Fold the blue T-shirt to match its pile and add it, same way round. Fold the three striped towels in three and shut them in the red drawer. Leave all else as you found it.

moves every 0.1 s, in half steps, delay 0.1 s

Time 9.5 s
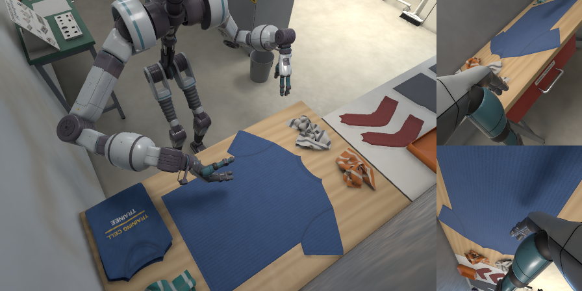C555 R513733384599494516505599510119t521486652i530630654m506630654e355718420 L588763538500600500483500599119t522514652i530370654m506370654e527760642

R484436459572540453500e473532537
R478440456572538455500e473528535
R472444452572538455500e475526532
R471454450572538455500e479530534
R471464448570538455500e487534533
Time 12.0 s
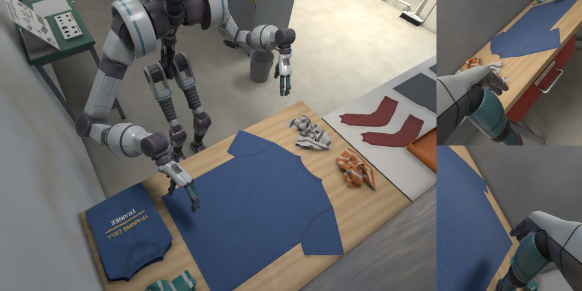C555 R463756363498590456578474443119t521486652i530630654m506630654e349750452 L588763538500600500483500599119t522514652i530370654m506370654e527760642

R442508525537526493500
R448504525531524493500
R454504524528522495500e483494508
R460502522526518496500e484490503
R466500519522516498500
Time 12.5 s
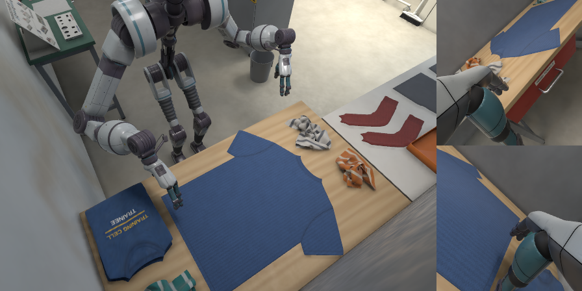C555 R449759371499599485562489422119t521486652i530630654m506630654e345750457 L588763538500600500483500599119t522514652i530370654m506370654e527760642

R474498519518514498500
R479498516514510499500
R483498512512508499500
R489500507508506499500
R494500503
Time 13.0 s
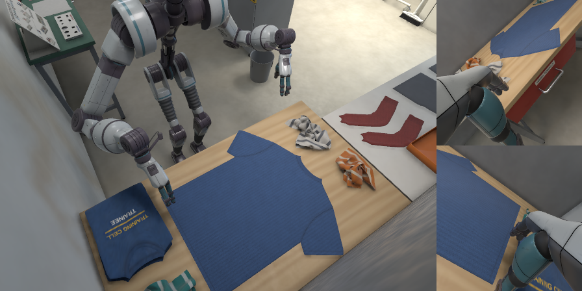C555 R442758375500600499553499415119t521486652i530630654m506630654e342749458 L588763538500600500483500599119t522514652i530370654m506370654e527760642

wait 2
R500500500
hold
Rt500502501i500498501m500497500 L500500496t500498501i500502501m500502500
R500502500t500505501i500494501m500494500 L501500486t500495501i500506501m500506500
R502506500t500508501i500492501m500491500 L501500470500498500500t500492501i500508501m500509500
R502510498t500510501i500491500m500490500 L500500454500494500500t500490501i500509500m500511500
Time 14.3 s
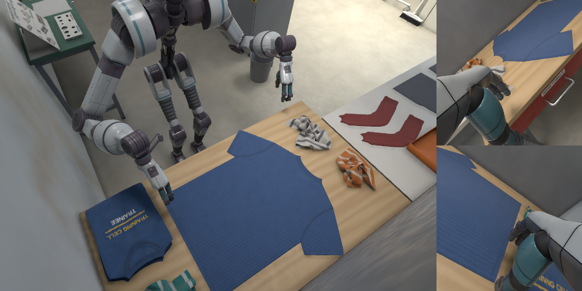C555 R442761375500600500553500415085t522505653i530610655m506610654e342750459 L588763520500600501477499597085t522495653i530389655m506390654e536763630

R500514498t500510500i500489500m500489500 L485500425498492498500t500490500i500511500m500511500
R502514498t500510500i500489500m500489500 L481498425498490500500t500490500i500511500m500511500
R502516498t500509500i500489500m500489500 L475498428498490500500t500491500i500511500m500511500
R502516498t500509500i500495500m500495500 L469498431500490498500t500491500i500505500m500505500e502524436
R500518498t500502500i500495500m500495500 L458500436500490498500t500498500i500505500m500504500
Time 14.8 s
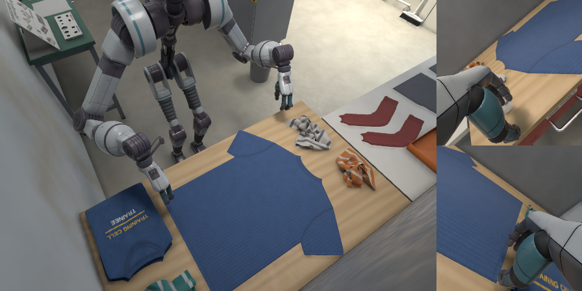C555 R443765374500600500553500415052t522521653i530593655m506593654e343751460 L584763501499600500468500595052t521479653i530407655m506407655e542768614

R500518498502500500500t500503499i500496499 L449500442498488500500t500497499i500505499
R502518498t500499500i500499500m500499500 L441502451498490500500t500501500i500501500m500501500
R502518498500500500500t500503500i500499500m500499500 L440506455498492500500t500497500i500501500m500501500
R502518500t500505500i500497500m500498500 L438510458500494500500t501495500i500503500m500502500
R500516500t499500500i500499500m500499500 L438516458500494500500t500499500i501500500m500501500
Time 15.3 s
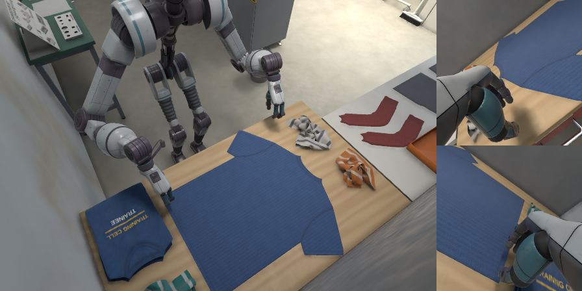C555 R443770374500600501553501415043t522525653i530589655m506589654e343752461 L570764486500600500459500591043t521475653i530412655m506411654e538774600

R500516498t500501500i500501500m500501500 L438520458500492500500t500499500i500499500
R500516498m500501500 L438524460500492500500
R500514498 L438524460500494500500
R500514498 L440528461498494500500e451520470
R500514498 L440528461498494500500e449520473
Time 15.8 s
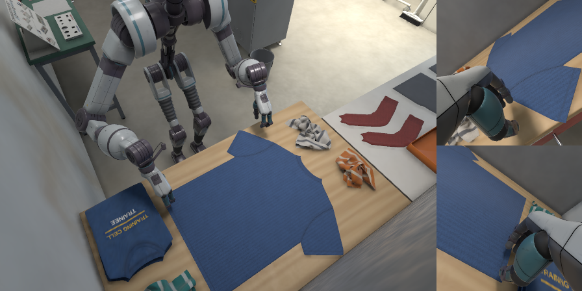C555 R443774374500600501553501415041t522528653i530588655m506588654e344753463 L554769475500600500453499588040t521472653i530412655m506412654e529779590

R500514498 L440530463500494500500e451516474
R500510498 L447524465500496498500
R500512500 L453524470500496500500
R502510500 L464520477500496500500
L474512484
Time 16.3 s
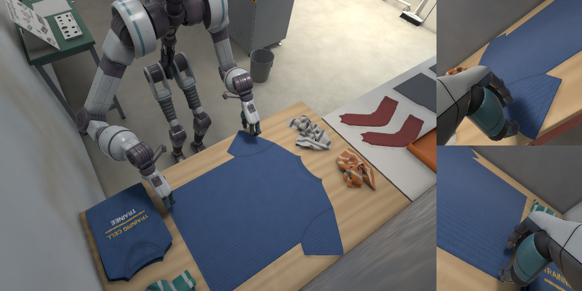C555 R443778373500600501553501415041t522528653i530588655m506588654e344754464 L539777465500600500449500586040t521472653i530412655m506412654e517783584

hold
L498502498
hold
hold
R500504500 L500502500
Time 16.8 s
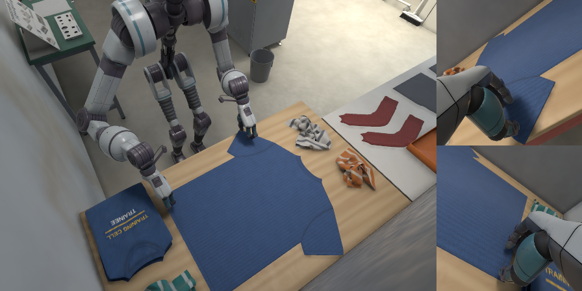C555 R443778373500600500553500415041t522528653i530588655m506588654e344755464 L536778463500600500448500585040t521472653i530412655m506412654e515783582

R500508500 L500506500
R502512500 L500510500
R504512500 L500514500
R504514500 L500514500
R504514498 L500514498
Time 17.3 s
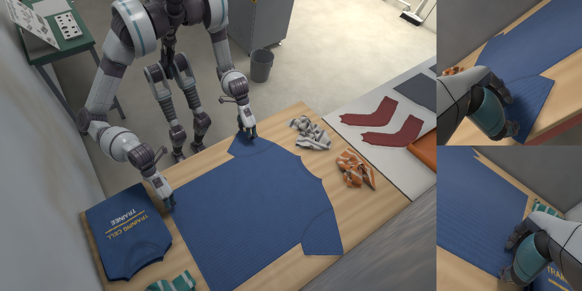C555 R444780373500600500553500415041t522528653i530588655m506588654e344755465 L536780463500600500448500585040t521472653i530412655m506412654e514783583

R502512498 L500512498
R502508500 L500508500
hold
hold
L500500500
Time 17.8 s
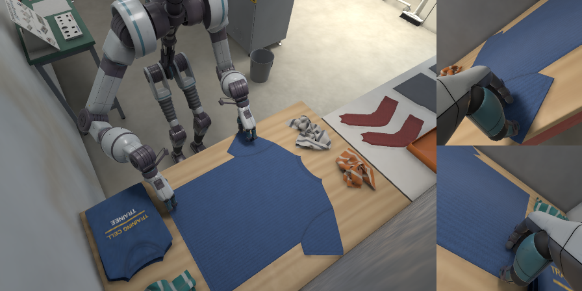C555 R444783373500600500553500415041t522528653i530588655m506588654e345756465 L536783463500600500448500585040t521472653i530412655m506412654e514783585

hold
L500502500
R500504498 L500504500
R500508500 L500506500
R500506500 L500506500
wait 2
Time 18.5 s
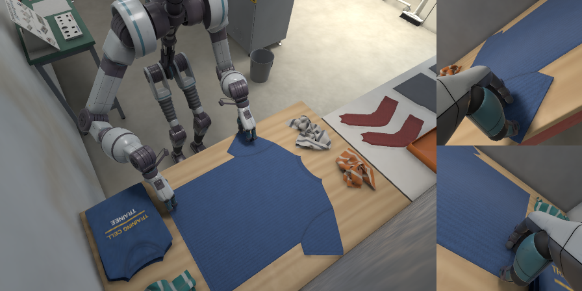C555 R444784373500600500553500415041t522528653i530588655m506588654e345756466 L536784463500600500448500585040t521472653i530412655m506412654e513783585

hold
R500504500 L500502500
R500506500 L500504500
L500504500
hold
hold
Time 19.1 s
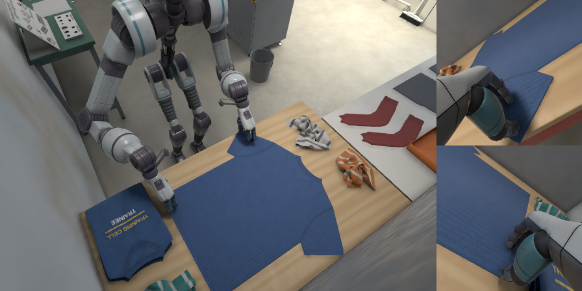C555 R444784373500600500553500415040t522528653i530588655m506588654e345756466 L536784463500600500448500585040t521472653i530412655m506412654e513783586

R500504500 L500504500
R500506500 L500508500
R500508500
hold
L500506498
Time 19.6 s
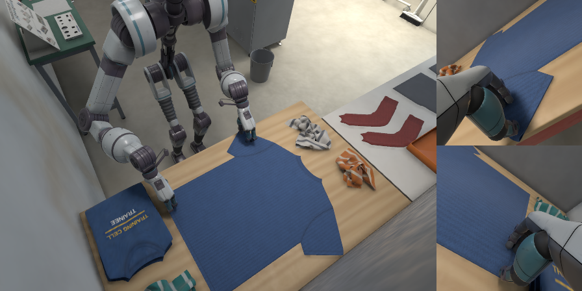C555 R444785373500600500553500415040t521528653i530588655m506588654e345756466 L536785463500600500448500585040t521472653i530412655m506412654e513783586

hold
Rt500502500i500498500m500499500 Lt500499500i500502500m500501500
Rt500505500i500495500m500496500 Lt500496500i500505500m500505500
hold
Rt500505500i500495500m500496500 Lt500495500i500505500m500505500
Rt500504500i500495500m500496500 Lt500496500i500505500m500505500
Rt500504500i500495500m500496500 Lt500496500i500505500m500505500
Rt500504500i500494500m500496501 Lt500496500i500506500m500505500
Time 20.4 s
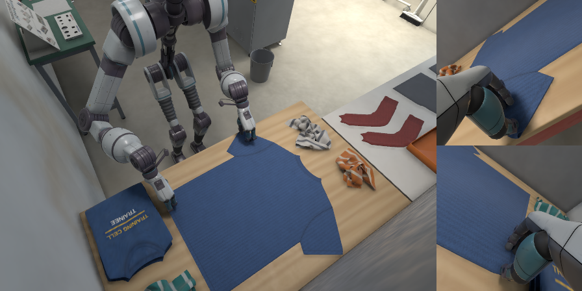C555 R444785373500600500553500415031t521532653i530583655m506583654e345756466 L536785463500600500448500585030t521468653i530417655m506418655e513783586

Rt500505500i500494500m500496501 Lt500495500i500506500m500505500
Rt500505500i500494500m500495500 Lt500495500i500506500m500505500
Rt500505500i500494500m500495500 Lt500495500i500506500m500505500
Rt500505500i500493500m500495500 Lt500495500i500506500m500505500
Rt500505500i500493499m500495500 Lt500495500i500507500m500506500
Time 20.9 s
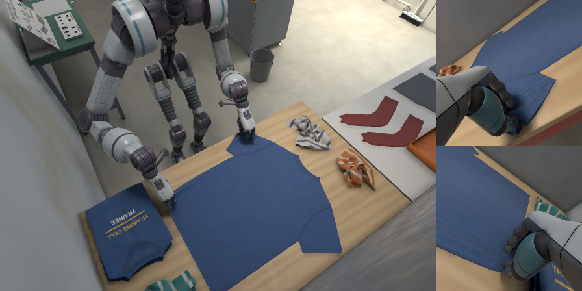C555 R445784373500600500553500415018t521538654i530576655m506576654e345756466 L536785463500600500448500585017t521462653i529425655m506425655e513783586

Rt500506500i500492499m500495500 Lt500495500i500507500m500506500
Rt500506499i500493499m500495500 Lt500495500i500508499m500506500
Rt500507500i500494500m500495500 Lt500495500i500508499m500506500
Rt500506500i500494500m500495500 Lt500494500i500507499m500506500
Rt500506500i500493499m500495500 Lt500494500m500506500
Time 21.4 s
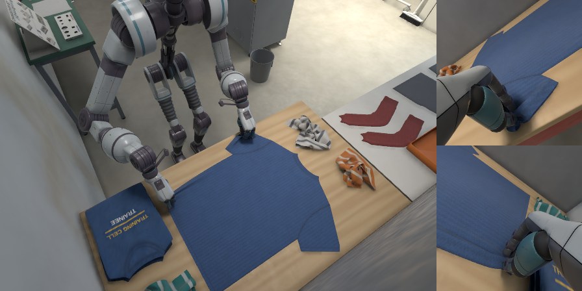C555 R445784373500600500553500415004t521544654i530567655m506569654e345756466 L536785463500600500448500585002t521456654i530435655m506434655e513783586

R500508500t500508499m500495500
Rt500503499m500495500 Lt501487496i500510497m500505498
Rt501509498i500493498m500498499 Lt502475491i499517493m501508495
Rt502520493i499486495m500495497 Lt504467486i498523490m501511494
Rt503531488i498480491m501492495 Li498522490
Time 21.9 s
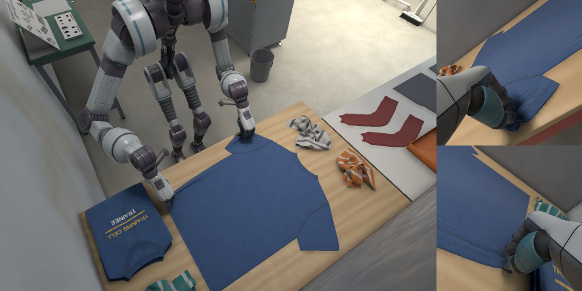C555 R445784373500600500553500415000t521546654i530563655m506564655e345756466 L536785463500600500448500585000t521454654i530436655m506439654e513783586

Rt504533486i498478490m501491495
Rt504528488i497482492
Ri496485493
Ri497483492
hold
hold
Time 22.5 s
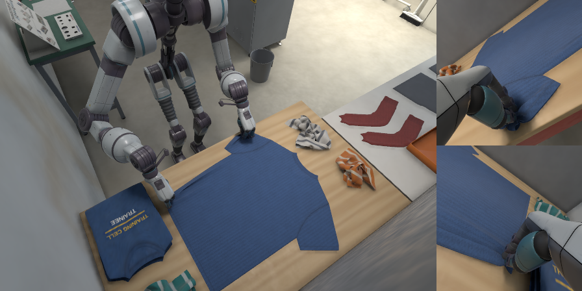C555 R445785373500600500553500415000t518553652i530560654m506563654e345757466 L536785463500600500448500585000t521453654i532437655m506439654e513783586

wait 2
R498502500 L500502500
R498496500 L500496500
R498490500 L500488500
R498482502 L498480502
R495478507 L495474507
R493476511 L493474511
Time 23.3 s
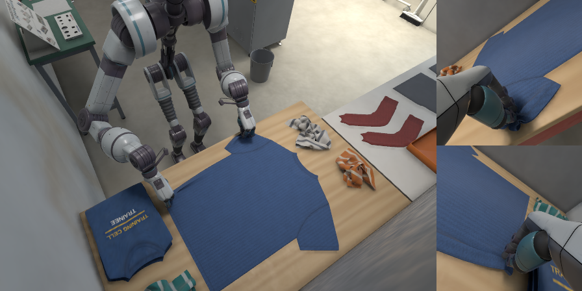C555 R444782373500600500553500415000t518553652i530560654m506563654e345756465 L536782463500600500448500585000t521453654i532437655m506440654e513783585

R491480515 L490478517
R490482519 L488484519
R486486521 L486488523
R484490524 L486490523
R486494523t504505499i499500499m500499500 L486492523
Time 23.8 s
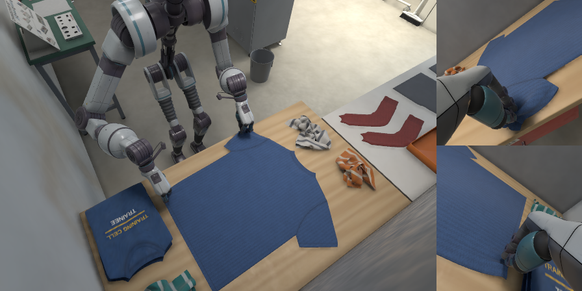C555 R442777377500600500552500415000t518553652i530560654m506563654e341754467 L533777468500600500448500585000t521453654i532437655m506440654e513783586

R488496521 L488498521
R491498515t504508498i499497498m500498499 L492500517
R493502511t504509497i500496498m499498499 L493500511
R497500506t503505498i501498499m499499499
Rt503501499i501500500m499500500 L498500502
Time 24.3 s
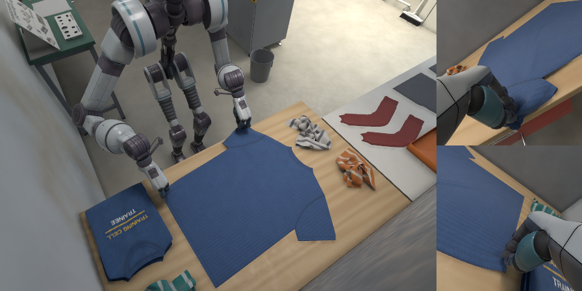C555 R439776382500600500553500415000t518553652i530563654m506564654e337753471 L531776472500600500448500585000t521453654i532437655m506440654e511783590

Rt502499500i500501500
Rt502500500
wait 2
R500502500
R502504498t502493501i501507502m500507501
R504504498t501478502i502520502m500521503
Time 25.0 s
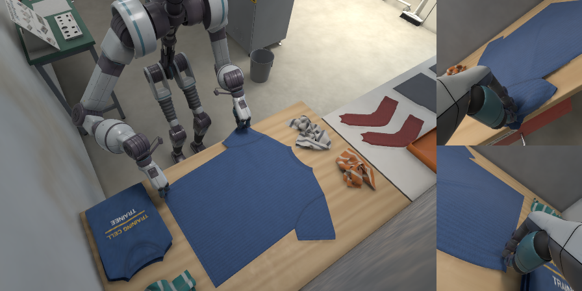C555 R439776382500600500553500415000t519552652i531565654m505564655e337753471 L530776473500600500448500585000t521453654i532437655m506440654e511783590

R506504497t501473501i501531502m501524500
R508506497t500475500i499520500m501517499
R508506497t501486499i498512498m501512498
R508506497t501494499
R508506497
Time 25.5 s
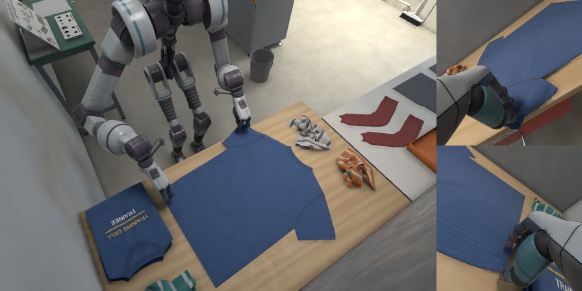C555 R440777382500600501553501415049t520522653i531593656m506590655e339754470 L530776473500600500448500585000t521453654i532437655m506440654e511783590

R508506497
R508506497t500501501i500499500
R508508497
R506508497
R506506497
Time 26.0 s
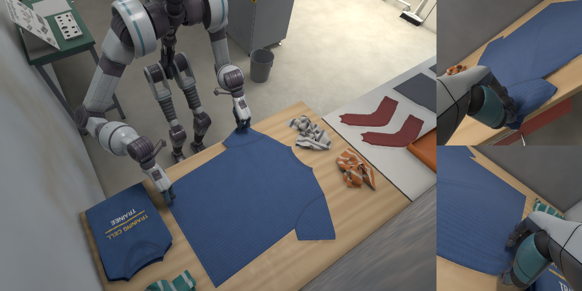C555 R442779381500600501553501415053t521521653i530594655m506594654e341755469 L530776473500600500448500585000t521453654i532437655m506440654e511783590

R508506497
R508506497
R506506497
R504504500
R504502500
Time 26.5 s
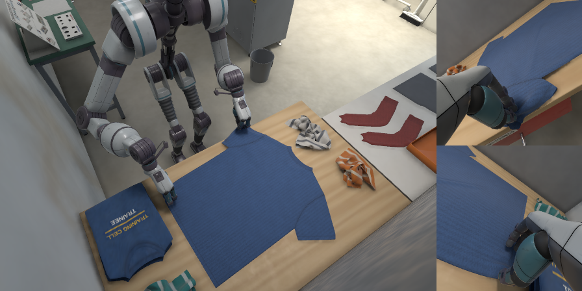C555 R444781380500600500553500415052t521522654i530594655m506594654e342756469 L530776473500600500448500585000t521453654i532437655m506440654e511783590

hold
hold
hold
R500504500
R500508500
R500512500
